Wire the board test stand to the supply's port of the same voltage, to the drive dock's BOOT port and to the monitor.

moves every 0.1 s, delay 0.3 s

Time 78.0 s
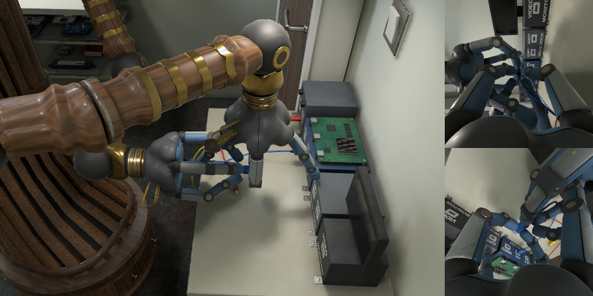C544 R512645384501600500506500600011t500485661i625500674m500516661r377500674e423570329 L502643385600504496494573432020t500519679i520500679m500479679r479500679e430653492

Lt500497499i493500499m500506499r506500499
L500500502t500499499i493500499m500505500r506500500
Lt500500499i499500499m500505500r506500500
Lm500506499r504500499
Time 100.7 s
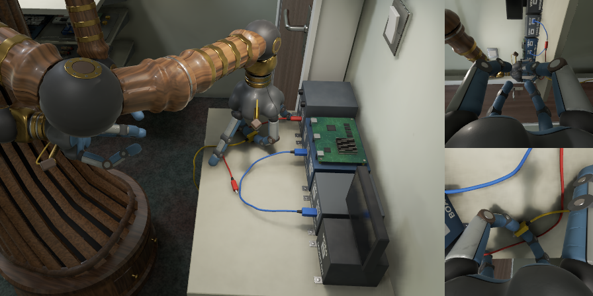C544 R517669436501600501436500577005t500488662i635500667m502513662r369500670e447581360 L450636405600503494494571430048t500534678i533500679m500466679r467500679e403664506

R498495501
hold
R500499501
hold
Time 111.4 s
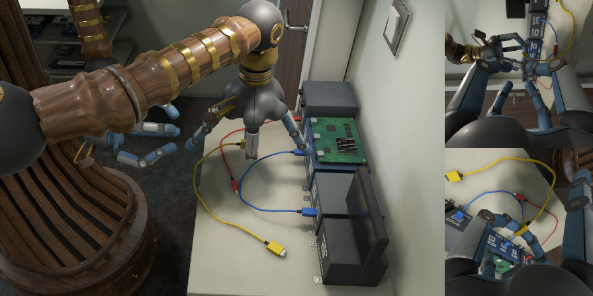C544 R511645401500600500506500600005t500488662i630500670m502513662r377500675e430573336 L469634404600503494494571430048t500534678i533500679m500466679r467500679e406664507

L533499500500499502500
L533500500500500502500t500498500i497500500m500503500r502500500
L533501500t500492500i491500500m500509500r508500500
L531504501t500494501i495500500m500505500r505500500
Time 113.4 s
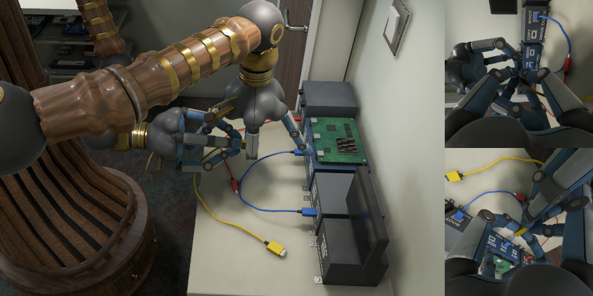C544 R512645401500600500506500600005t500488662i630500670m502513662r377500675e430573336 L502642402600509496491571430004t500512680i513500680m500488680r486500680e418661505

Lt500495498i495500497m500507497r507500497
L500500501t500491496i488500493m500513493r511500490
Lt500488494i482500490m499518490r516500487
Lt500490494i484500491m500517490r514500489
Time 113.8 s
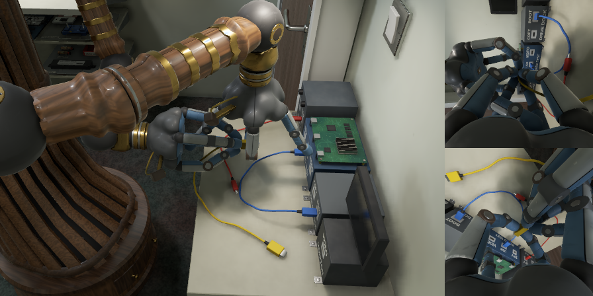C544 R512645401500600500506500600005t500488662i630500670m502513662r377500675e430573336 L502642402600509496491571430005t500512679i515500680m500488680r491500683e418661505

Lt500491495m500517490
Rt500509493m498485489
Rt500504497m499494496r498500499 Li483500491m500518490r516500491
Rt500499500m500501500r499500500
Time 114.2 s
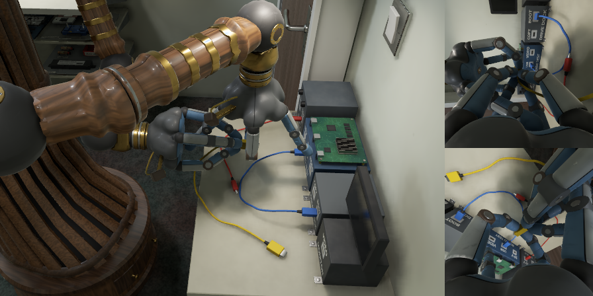C544 R512645401500600500506500600005t500488662i630500670m502513662r377500675e430573336 L502642402600509496491571430002t500510679i515500680m500488681r490500680e418661505

Rt500499500
Rt500498499m500501499 Lt500490494i483500490m500519489r516501490
Rt500498499m500502499r501500500 Lt500489494i483500490r517500490
Rt500494500i504500497m499505500r494500496 Lm501520488r517500489
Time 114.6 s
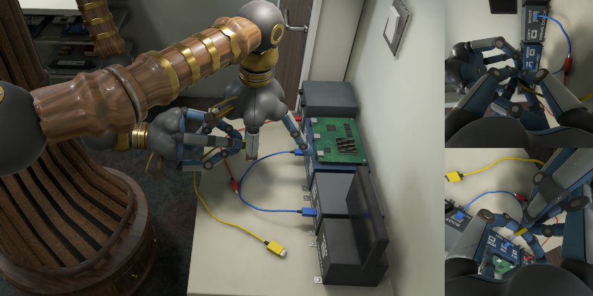C544 R512645401500600500506500600008t500487662i630500670m502515663r377500675e430573336 L502642402600509496491571430002t500510679i514500680m500488681r491500680e418661505

Rt500488501i507500495m499511501r486500490
Rt500490501m498509501r482500488
Ri511500491r486500490
Ri509500492r490500492
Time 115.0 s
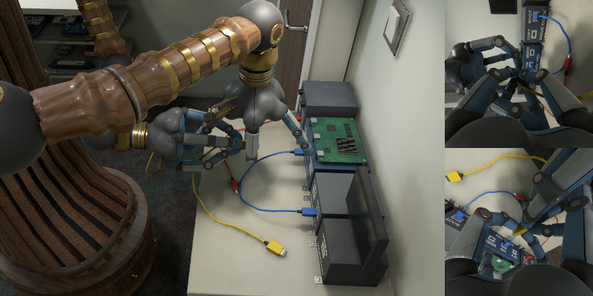C544 R511645401500600500506500600016t500482662i631500670m502518662r374500673e430573336 L502642402600509496491571430003t500510679i513499680m499488681r492500679e418661505

Ri509500492
Ri509500492r497500497
Ri510500491
R500500501i510500490r499500499
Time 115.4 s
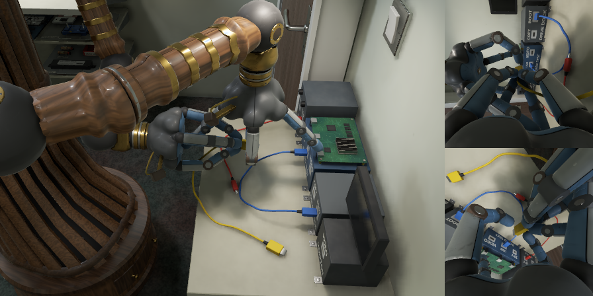C544 R512645401500600500506500600032t500474663i637500665m500526663r357500660e430573336 L502642402600509496491571430003t500510679i513500680m499488681r492500679e418661505

R504499501i511500490
R507496501i511500490
R508489501i509500490
R506481501i507500492
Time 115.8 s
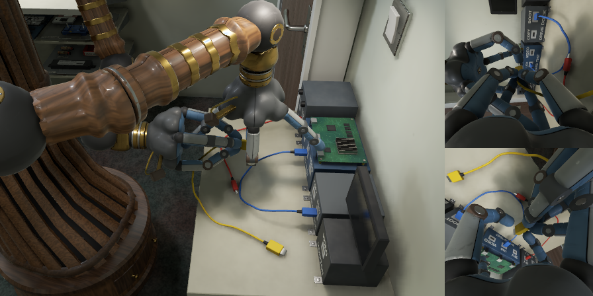C544 R512645401501600500506500600032t500474663i640500663m500526663r355500658e430573336 L502642402599509496491571430003t500510679i513500680m499488681r492500679e418661505

R501472501i503500496
R496465501i501500499e503478499
R493465501i497500502
R491469502i498500502
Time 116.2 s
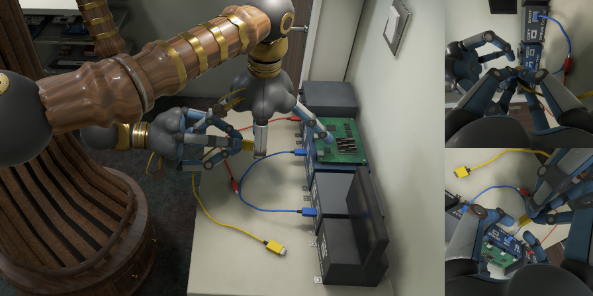C544 R515638401500600500506500600032t500474663i647500657m500526663r354500658e432571337 L502642402600509496491571430003t500510679i513500680m499488681r492500679e418661505

R492481502i499500500
R497491501i505500495
R499498501i505500495
hold
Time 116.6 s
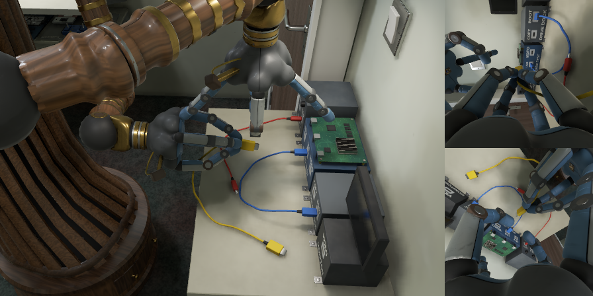C544 R512624401501600500506500600032t500474663i641500663m500526663r354500658e432563335 L502642402600509496491571430003t500510679i513500680m499488681r492500679e418661505

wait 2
R499500502
hold
R499499501e502500502 Le507503498
Re502502502 L500499501e509507497
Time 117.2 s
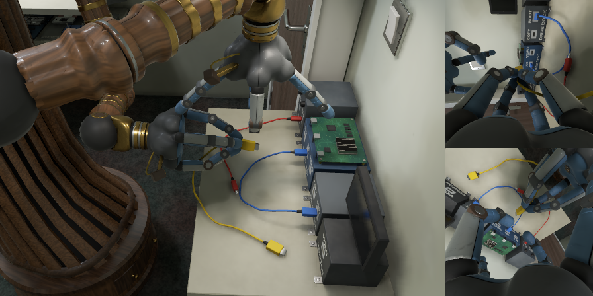C544 R512623401500600500506500600032t500474663i645500658m500526663r354500658e432561335 L502642402600509496491571430003t500510679i513500680m499488681r492500679e418661505

Re503505502 L500499501e508510496
Re503507502 Le507511495
Re503507503 Le508513495
Re503507503 Le509514494
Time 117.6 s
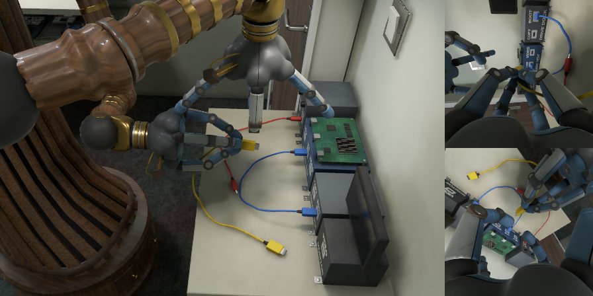C544 R512623401500600500506500600032t500474663i645500658m500526663r354500658e432562335 L502642402600509496491571430003t500510679i513500680m499488681r492500679e420663505

Re503508503 Le510515494
Re503509503 Le510515493
Re503509504 Le510515493
Re503509504 Le511515493
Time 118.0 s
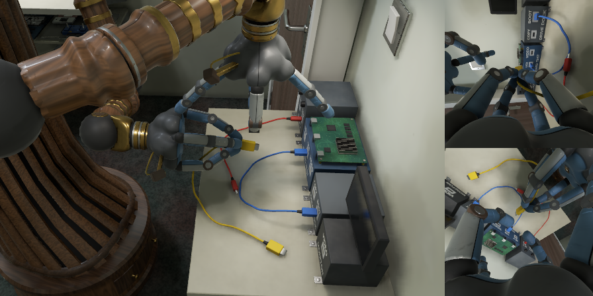C544 R512623401500600500506500600032t500474663i645500658m500526663r354500658e432565335 L502642402600509496491571430003t500510679i513500680m499488681r492500679e422669503

Re503509504 Le511515493
Re503509504 Le510514493
Re503508504 Le510512493
R499501501e503507504 Le509510494
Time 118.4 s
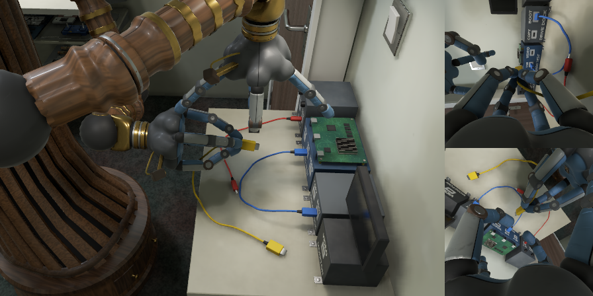C544 R512623401500600500506500600032t500474663i645500658m500526663r354500658e432569336 L502642402600509496491571430003t500510679i513500680m499488681r492500679e426676501

Re502506504 Le508508495
R499501502e503504503 L500501502e506506496
Re502503503 Le505505497
L499501501
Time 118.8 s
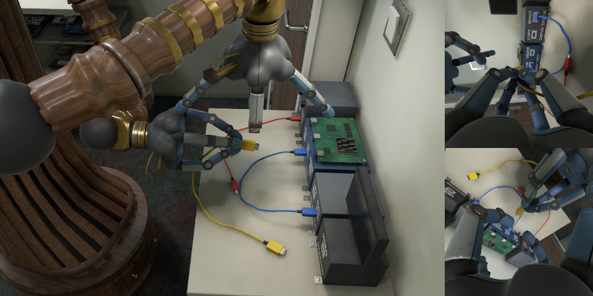C544 R512623401500600500506500600032t500474663i645500658m500526663r354500658e433573336 L502642402600509496491571430003t500510679i513500680m499488681r492500679e429682498

hold
hold
hold
hold
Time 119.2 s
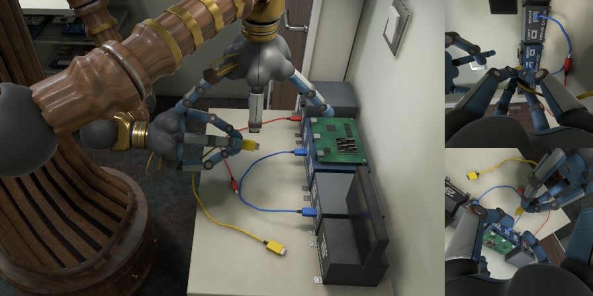C544 R512623401500600500506500600032t500474663i645500658m500526663r354500658e433574337 L502642402600509496491571430003t500510679i513500680m499488681r492500679e431684497

R498498495500503499500e494492495 L502502501496499500500
R495495488501507497500e485483487 L505503501491498501500
R492491480502511494500e478487480 L507503500487497502500
R489488475503513493500e473494476 L508504499484496503500
R489487473503514492500 L510505500483496503500
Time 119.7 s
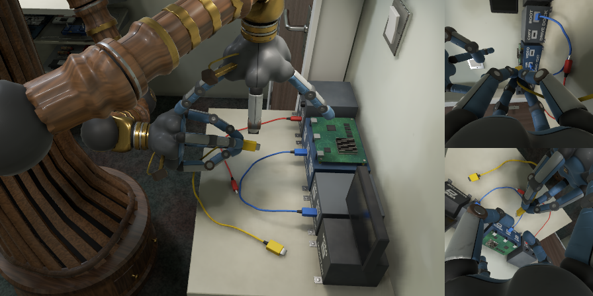C544 R512622399502600500509499600032t500474663i645500658m500526663r354500658e432573336 L503642402600509497491567427003t500510679i513500680m499488681r492500679e431684497

R490488473502514492500 L511505500483496503500
R490489474501514493500 L511505501482496503500
R490488474501515493500e472494482 L511505501482496503500
R489488474500515492500e473494484 L510505501483496503500
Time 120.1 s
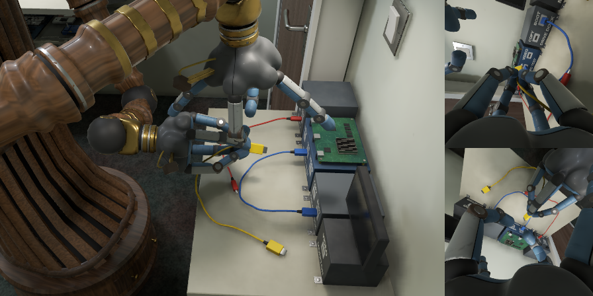C544 R508617388514599503529494596032t500474663i645500658m500526663r354500658e419569325 L507644401599513500494547412003t500510679i513500680m499488681r492500679e432683494

R489488473499514492500e473496485 L510504500483496503500
R490488474500514492500e474496487 L510505500482496503500
R490488474499514492500 L511505501482495503500
R489488474498514493500 L510505500483496503500
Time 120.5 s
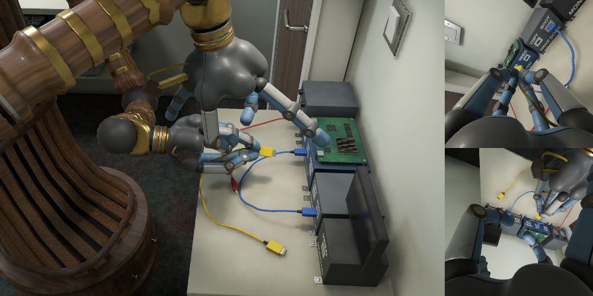C544 R504611375526597499549488587032t500474663i645500658m500526663r354500658e406567317 L512646401598518502498522402003t500510679i513500680m499488681r492500679e433682492

R490488475498514493500 L510505500483496503500
R493491482498511495500 L510505501482496503500
R495495489499507497500 L510505501482496503500
R497498496499503498500 L511506501483496503500
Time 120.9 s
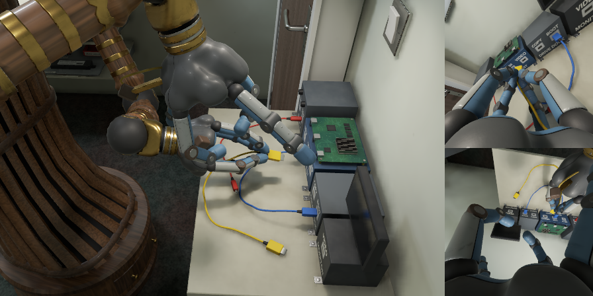C544 R499605363536593490565483574032t500474663i645500658m500526663r354500658e394565311 L517649401597524503505495400003t500510679i513500680m499488681r492500679e434681490

Re499497500 L512506501484496503500
L515509500486497502500
L519512501490498501500
L515510501495499501500
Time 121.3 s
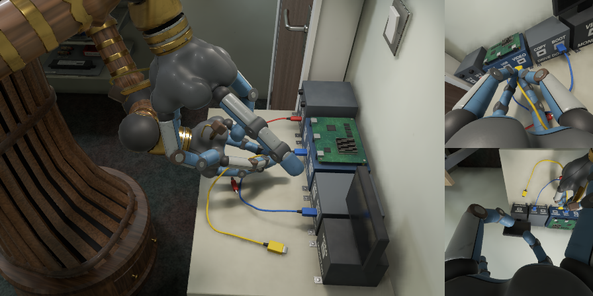C544 R498603358539591486570480568032t500474663i645500657m500526663r354500658e388565309 L522651400596530502512469406003t500510679i513500680m499488681r492500679e435680488

L508505501
R499500501
hold
hold
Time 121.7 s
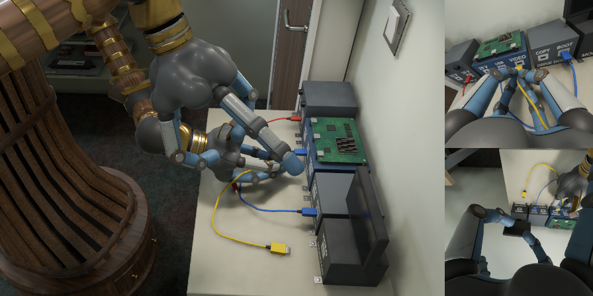C544 R498603358539591485570481568032t500474663i645500657m500526663r354500658e388564309 L529655400595532502516457411003t500510679i513500680m499488681r492500679e435679489

hold
hold
hold
hold
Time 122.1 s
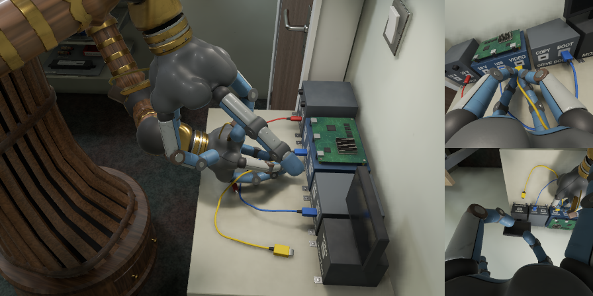C544 R498603358539591485570481568032t500474663i645500657m500526663r354500658e388564309 L530656400595532501516457411003t500510679i513500680m499488681r492500679e435679489

L503501500502501500500
L506501500505502500500
L506500501
L505500501501501500500
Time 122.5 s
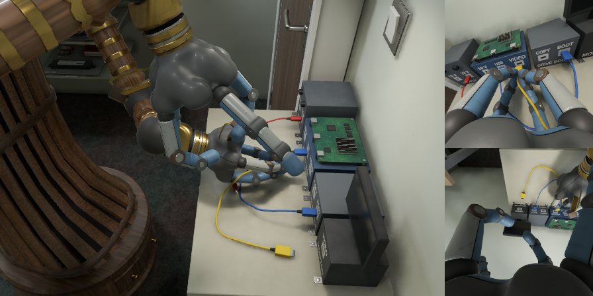C544 R498603358539591485570481568032t500474663i645500657m500526663r354500658e388564309 L530656400595532501515458411003t500510679i513500680m499488681r492500679e435679489

L504501501502501500500
L503502501504501500500
L502504501506502499500
L502507502508503499500
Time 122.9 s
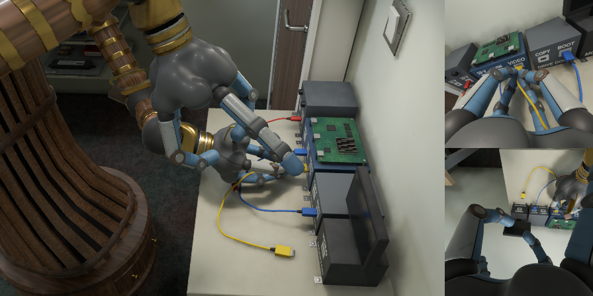C544 R498603358539591485570481568032t500474663i645500657m500526663r354500658e388564309 L533656399595532501513462408003t500510679i513500679m499488681r492500679e437679489

L503508502507503500500
L504508502505502500500
L505509502503501500500
L506508502
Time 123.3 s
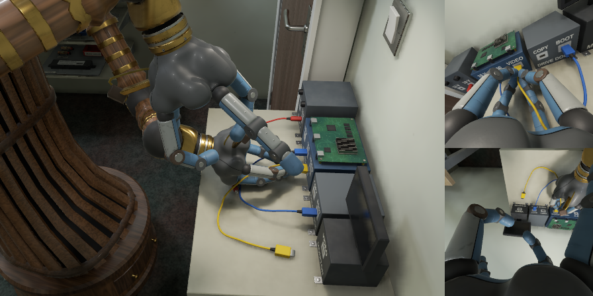C544 R498603358539591485570481568032t500474663i645500657m500526663r354500658e388564309 L533657399595531501510472405003t500510679i513500679m499488681r492500679e437679489

L506506503
L506506503500500501500
hold
hold
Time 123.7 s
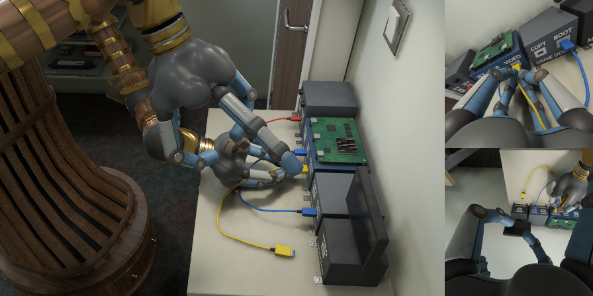C544 R497603358539591485570481568032t500474663i645500657m500526663r354500658e388564309 L533659399595530500508475403002t500509679i513499679m499488681r491500679e436679490

L507505503
L510506504
L512506504
L515506504
hold
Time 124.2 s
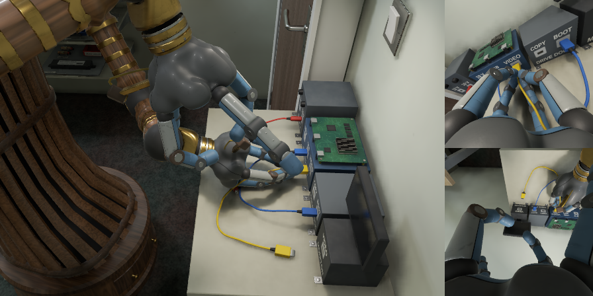C544 R498603358539591485570481568032t500474663i645500657m500526663r354500658e388564309 L533659399595531500508476403002t500509679i513499679m499488681r491500679e437679490

hold
L514505504
L515505505
L517505505
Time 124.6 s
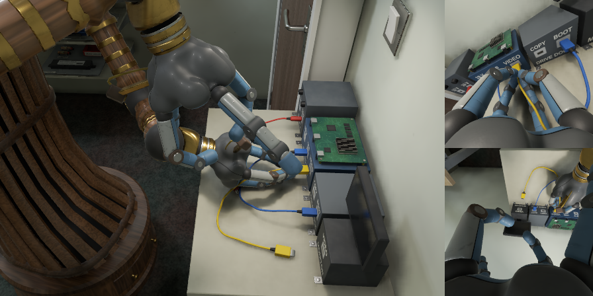C544 R497603358539591485570481568032t500474663i645500657m500526663r354500658e388564309 L533659399595531500508476403002t500509679i513499679m499487681r491500679e437679490

L515505505
hold
hold
hold
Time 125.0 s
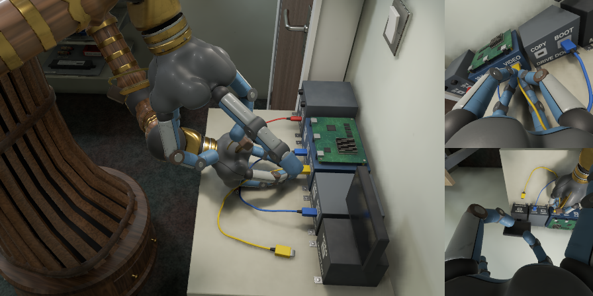C544 R497603358539591485570481568032t500474663i645500657m500526663r354500658e389564309 L534659399595531500508476403002t500509679i513499679m499487681r491500679e437679490

L510504504
L505503503
L500502502
L497501502
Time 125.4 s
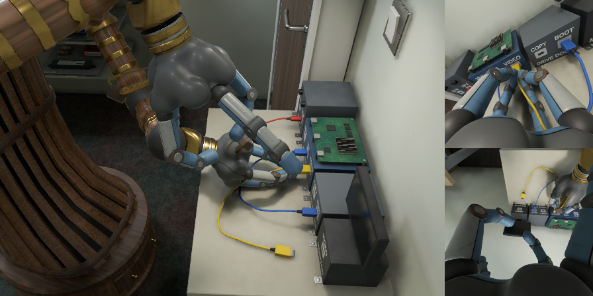C544 R497603358539591485570481568032t500474663i645500657m500526663r354500658e389564309 L534659399595531500508476403002t500509678i513499679m499487681r491499679e437679490

L497501502
hold
hold
hold
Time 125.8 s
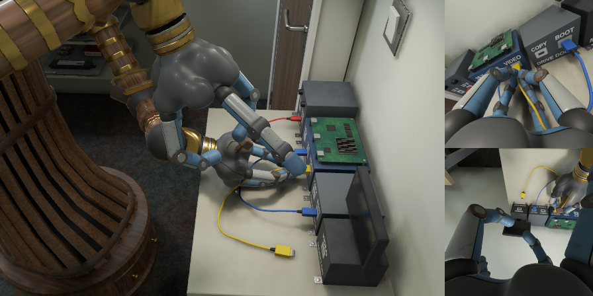C544 R498603358539591485570481568032t500474663i645500657m500526663r354500658e389564309 L534659399595531500508476403002t500509679i513500679m499488681r491500679e437679490

hold
L499500501500500500500
hold
hold
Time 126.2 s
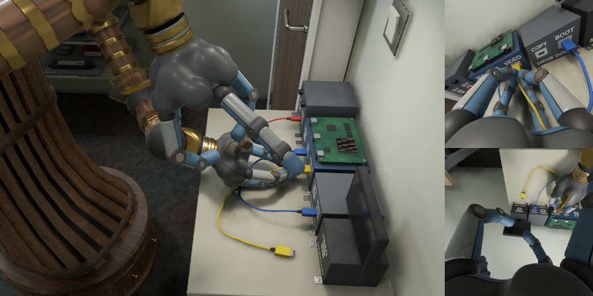C544 R498603358539591485570481568032t500474663i645500657m500526663r354500658e388564309 L534659399595531500508476403002t500509679i513500679m499488681r491500679e437679490

hold
L499500501
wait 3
R499499501 Li483500490
R499496500 L498500501500500502500t500492495i486500492m501517490r513500492
R500493499 L498500501499500504500t500500498i495500496m501506494r502500496
R499492498 L498500501499500506500t500509499i505500499m501495497r491500499
R499492498 L498499501500500509500t500511500i508500500m501491498r488500500
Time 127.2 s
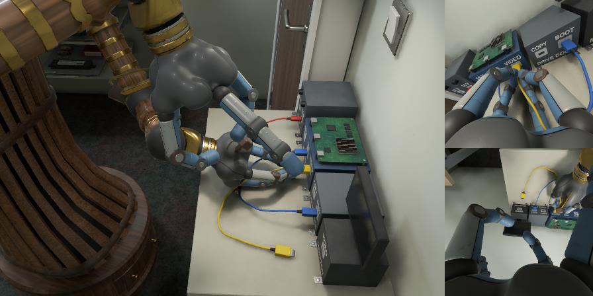C544 R498603358539591485570481568032t500474663i645500657m500526663r354500658e388564309 L534659399595531500508476403002t500509679i513500679m499488681r491500679e437679490

R499492498 L499498501500500510500t500510501i508500500m501490500r488499501
R499493499 L501498502503501509500t500503501i503500501m500495501r495500501
R499495500 L500499502517509508500t500502501i503500501m500496501r497500501
R499498500 L499499501532517506500i502500500
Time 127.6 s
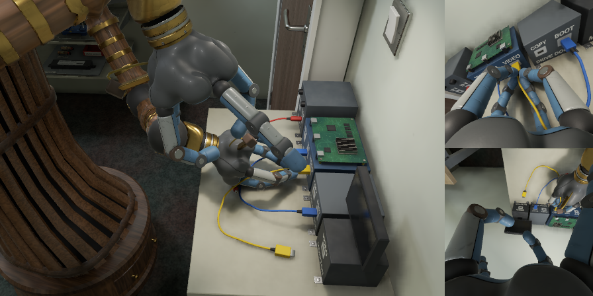C544 R498600356539591486570481568032t500474663i645500657m500526663r354500658e388562309 L534659399592539500510477403012t500517678i517500678m500485678r485500678e438678488

R499499500 L500500501539521503500m500499500e517491503
L500501502539521500500r499500500
R500499501 L499501502539521497500
L499500501537520495500t500500499
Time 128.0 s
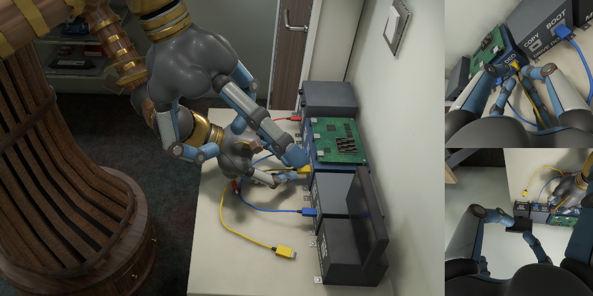C544 R498598355539591486570481568032t500474663i645500657m500526663r354500658e387562309 L534659399587549500498504400024t500522679i522500679m500478679r479500679e443674486

R499499502 L499500501522512495500e507499508
R499499501 L498498501507503496500
R499499501 L499493502500500496500
R499499501 L498489501499500497500
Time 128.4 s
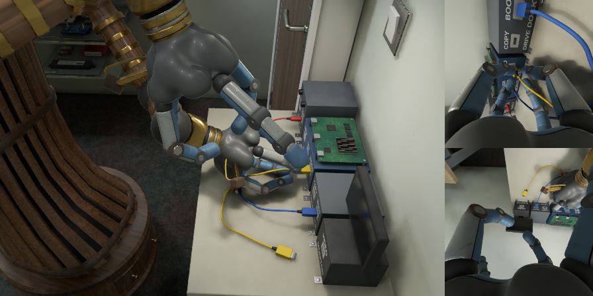C544 R498597355539591485570481568032t500474663i645500657m500526663r354500658e387561309 L534659399590544501471560425024t500522679i523500679m500478679r478500679e447673490

L498484501499500497500
R499499501 L496479501500500496500t500504500i503500500m500497500r497500500
R499499501 L487477502500500495500t500509500i508500500m500491500r491500500
R499499501 L476479501499500495500t500511500i510500500m500489500r489500500
